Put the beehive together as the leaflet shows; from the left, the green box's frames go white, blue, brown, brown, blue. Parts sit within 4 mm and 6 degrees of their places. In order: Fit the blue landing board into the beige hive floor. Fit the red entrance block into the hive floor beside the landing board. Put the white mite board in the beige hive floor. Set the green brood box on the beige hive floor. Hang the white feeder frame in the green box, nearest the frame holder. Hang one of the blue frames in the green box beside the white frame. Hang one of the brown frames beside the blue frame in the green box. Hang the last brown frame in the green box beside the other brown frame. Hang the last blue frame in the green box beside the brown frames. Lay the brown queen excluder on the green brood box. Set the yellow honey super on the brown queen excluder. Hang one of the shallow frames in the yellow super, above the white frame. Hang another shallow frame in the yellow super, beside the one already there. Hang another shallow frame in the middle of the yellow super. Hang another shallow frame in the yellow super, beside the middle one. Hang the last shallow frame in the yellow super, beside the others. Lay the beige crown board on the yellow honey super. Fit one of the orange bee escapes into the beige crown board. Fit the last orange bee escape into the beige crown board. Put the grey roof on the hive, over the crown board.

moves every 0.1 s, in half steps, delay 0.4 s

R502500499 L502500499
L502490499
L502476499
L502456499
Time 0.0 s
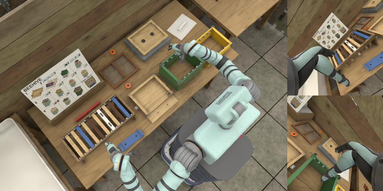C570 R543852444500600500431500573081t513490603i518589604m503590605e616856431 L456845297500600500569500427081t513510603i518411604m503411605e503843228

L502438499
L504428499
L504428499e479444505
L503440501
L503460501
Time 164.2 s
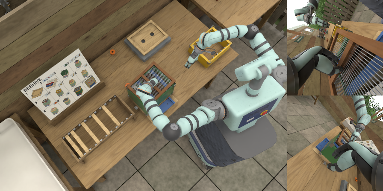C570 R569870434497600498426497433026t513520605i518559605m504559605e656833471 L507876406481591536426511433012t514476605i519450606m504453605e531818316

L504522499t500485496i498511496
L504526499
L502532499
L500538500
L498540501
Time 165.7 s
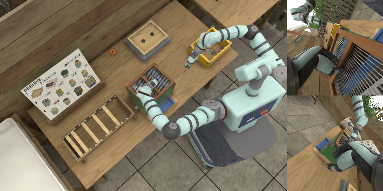C570 R569870435497600498426497433026t513520605i518559605m504559605e656833471 L506880406480590537426511434012t512476604i517450606m504452604e530819316

L502486499
L504480499
L504480499
L504486499
L502492499
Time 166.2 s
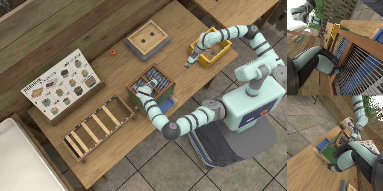C570 R569870435497600498426497433026t513520605i518559605m504559605e656833471 L506880406480591537426511434012t513476605i517450606m504452605e530819316

hold
hold
hold
hold
Lt500485495m500503498
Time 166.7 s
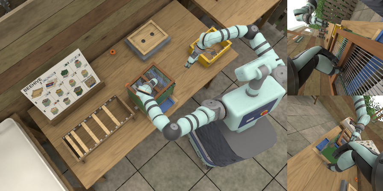C570 R569870434497600498426497433026t513520605i518559605m504559605e656833471 L506876406480591537426511434012t513476605i517450606m504452605e531818316

L503500497
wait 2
L506506498500504500500
L508516497499508503500
L506520498
L503522497
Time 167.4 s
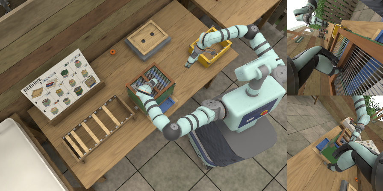C570 R569870434497600498426497433026t513520605i518559605m504559605e656833471 L506876406480591537426511434012t512475604i517450606m504452605e531818316

L503522497t502486496m500505498
L504520499
L504518499
L504516499
L504510499
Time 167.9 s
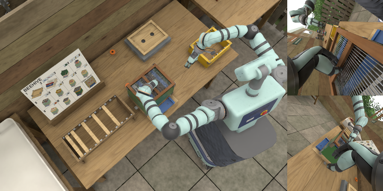C570 R569870434497600498426497433026t513520605i518559605m504559605e656833471 L507882405480591537424510436012t512475604i517450606m504452605e530819317

L504504499
hold
hold
L502500499t501493498i500506498m500502499
Lt500499500i500499500m501500500
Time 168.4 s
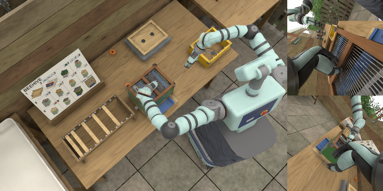C570 R569870434497600498426497433026t513520605i518559605m504559605e656833471 L507886405480591537424510436012t512476604i517450606m504452605e529820318

Lt500501500m500499500
Lt500501500i500498500m500498500
Lt500502500i500498500m500497500
Lt500503500i500497500m500496500
Lt500508500i500491500m500490501
Lt501509500m500491501
Li500494499
Lt501506499m500497500
Lt501504500
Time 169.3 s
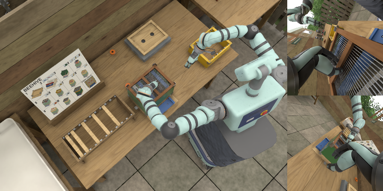C570 R569870434497600498426497433026t513520605i518559605m504559605e656833471 L507886406480591537424510436022t512480605i517445606m504447605e529820318

hold
L502492499t502501500
L502474499t502500500
L502456499t500496500i500501500
L504448499t499495500
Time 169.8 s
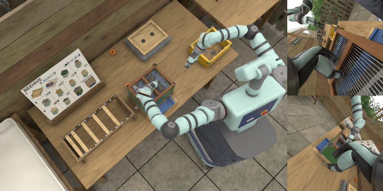C570 R569870434497600498426497433026t513520605i518559605m504559605e656833471 L507886406480591537424510436035t512487604i517439605m504440605e529820318

L504446499t499495500
L502444499
L500450500
L502460499
L502472499
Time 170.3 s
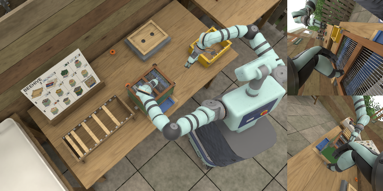C570 R569870434497600498426497433026t513520605i518559605m504559605e656833471 L507874405480591537424510436031t513484604i517440605m504440605e531817316

L502484499
L502492499
hold
hold
hold
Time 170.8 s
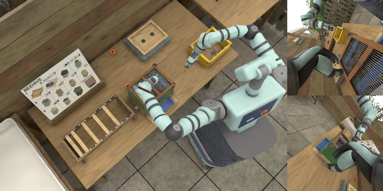C570 R569870434497600498426497433026t513520605i518559605m504559605e656833471 L507865405480591537424510436030t513482604i517440605m504440605e533816315

R504494499e499506498 L504494499e499494498
R503478497e498508494 L505476496503500501500e504470499
R504460494503500501500e497498486 L505460496e505446502
R505452496e498488482 L505452496e502440506
R504452499e497484480 L504452499e499444504
R501462502e497484480 L501462502e496452506
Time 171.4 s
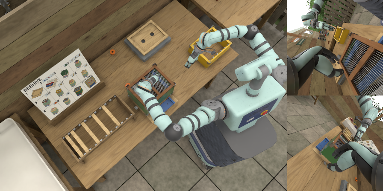C570 R569867434497600498426497433026t513520605i518559605m504559605e656834470 L507862405480590538424510436030t513482604i517440605m504440605e533813314

R499476503498500501500e500488481 L499474503e491462505
R501492502e498502488 L501490502497500499500e494478506
R503502501e496510495 L503502501e498492507
hold
R502498499500500500500
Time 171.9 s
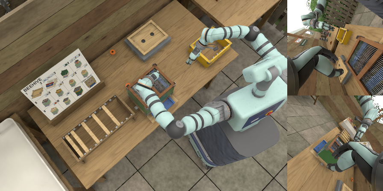C570 R569856434497600499426497433026t513520605i518559605m504559605e655830465 L507850405480590538424510436030t513482604i517440605m504440605e533798315

hold
R504498499t500498500i500502501m500502500 Lt500502500i500497500m500497500
R510504509500506500500t500494500i500506501m500506500 L516504505501506502500t500504500i500496500m500496500
R517512524500512500500 L533514516501512502500
R525522542500520500500i500504500 L555524530501520502500m500498500
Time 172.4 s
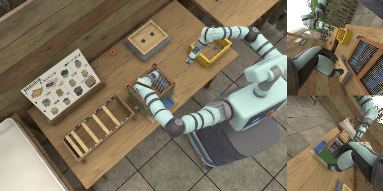C570 R569856435497600498426497433026t513520605i518559605m504559605e655831464 L507851406481591537424510436030t513482604i517440605m504440605e533797316

R532530557500528500500 L573532540501528502500
R537534565500532500500 L585538545501532502500
R541536569499534498500 L588540546501532502500
R541538569499534498500 L586540547503534501500
R539538569500534500500 L586540547503534501500
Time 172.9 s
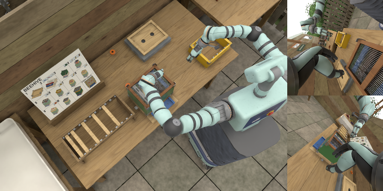C570 R574861444497600499417497445038t513514605i518565606m504564605e663834469 L518856412485590540415509449038t513486604i517436605m504436605e529803319

R539536569500534500500 L588540548501534504500
R539536571499536498500 L588540548501534504500
R541538570501536497500 L586540547501534502500
R541538569502534499500 L586542547501534502500
R539538569500534500500 L588542546501532502500
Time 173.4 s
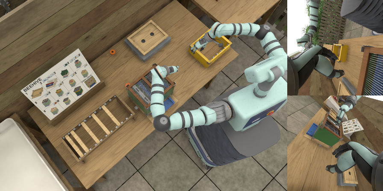C570 R584871463497600499403497475038t513514605i518565606m504565605e679839474 L542868426497590544403507478038t513486604i517436605m504436605e518827332

R539538571500534500500 L586542547501532502500
R539536569501534497500 L587540548501534504500
R538536567501534497500 L587540548501534504500
R539538569500536500500 L586540547501532502500
R539538569500536500500 L586540547501532502500
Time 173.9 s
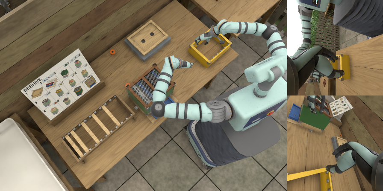C570 R594882483498600499400498509038t513514605i518565606m504565605e691843476 L566880440509590543401505511038t513486604i517436605m504436605e517843357

R539536569502534499500 L585540549503534503500
R539536569502534499500 L585540549503534503500
R539538569502534499500 L586542547501532502500
R538538567501536497500 L586542547501532502500
R535536564501534497500 L582540548501532504500
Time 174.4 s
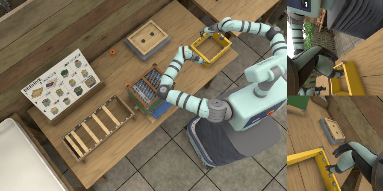C570 R605892503499600499409499541038t513514605i518565606m504565605e697846475 L590891454520590538410502543038t513486604i517436605m504436605e529852385

R534534560502532499500 L577536545503530503500
R527526548500524500500 L560528534503522501500
R517516530500516500500 L539518520503514501500
R507508514502508499500 L520510510503508501500
R502502506502504499500 L508504506
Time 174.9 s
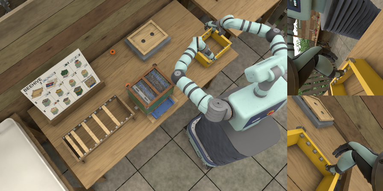C570 R615903523500600500427500569038t513514605i518565606m504565605e698850474 L614903467529591530428500569038t513486604i517436605m504436605e552854409

L503502501500500500500
hold
R501500497
hold
hold
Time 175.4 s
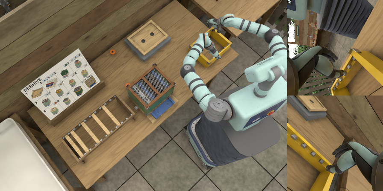C570 R617905528500600500433500574038t513514605i518565606m504565605e697851474 L620905471531591528433499575038t513486604i517436605m504436605e561853414

hold
R499498496 L499500498
R497498497 L497500497
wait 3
R499520498 L499520498
R497542497 L499542498499500498500
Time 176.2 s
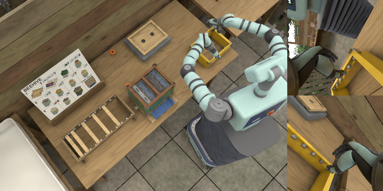C570 R617905527500600500433500574038t513514605i518565606m504565605e696851474 L620905471531591529433499574038t513486604i517436605m504436605e561853414

R497556499 L499556498
R499558498 L499558498
R499546498 L501546497
R501530496 L499528498
R501514496 L499516498
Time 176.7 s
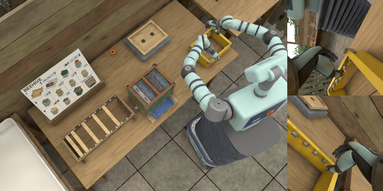C570 R617913527500600499433501574038t513514605i518565606m504565605e694855473 L619913471532591528433500575038t513486604i517436605m504436605e563857413

R499506498 L499508498
hold
hold
R501500497
hold
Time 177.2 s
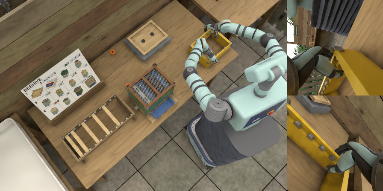C570 R616921527500600500433500574038t513514605i518565606m504565605e692859471 L619921471532591528433500575038t513486604i517436605m504436605e566861413

Rt500504500i500496500m500497500 Lt500497500i500502500m500503500
Rt500506500i500494500m500495500 Lt500495500i500504500m500505500
Rt500506500i500494500 Lt500495500i500504500m500505500
Rt500505500i500494500m500495500 Lt500496500i500504500m500505500
Rt500505500i500494500m500495500 L501500497t500496500i500504500m500505500
Rt500504500i500494500m500495500 Li500504500m500505500
Rt500505500i500494500m500495500 Lt500497500i500504500m500505500
